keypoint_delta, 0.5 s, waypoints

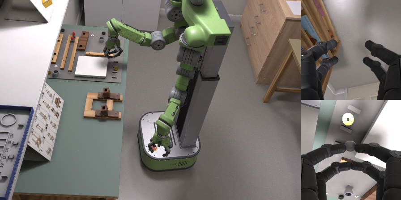R -106 1485 1647, -2 100 4, -90 0 -43, 13, tips 19 -15 131, 18 14 131, -18 6 130, -18 -6 130. L 202 1539 969, 1 100 0, 94 -1 -33, 50, tips 18 33 146, 18 -33 147, -18 -33 147, -18 33 147. Base. Camera 1579, 7 76 65, 100 -10 0

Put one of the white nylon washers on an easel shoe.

R517470303479500496514500492t500504498i500495497m500496498r500504498 L500500500504500499496500501t500501500i500499500m500499500r500500500 B500500500
